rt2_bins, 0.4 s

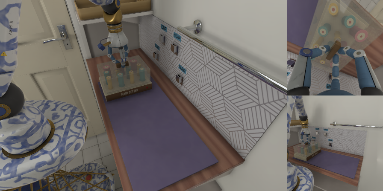R 378 322 143, 3 -1 -100, -31 95 -2, 20, tips 0 -24 146, 11 10 144, -12 9 144. Base. Camera 430 -358 523, 5 75 -66, 99 -10 -3

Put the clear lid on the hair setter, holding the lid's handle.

0 123 126 154 128 128 128 192 128 129 128 132 129 129 125 129 129 128 128 128
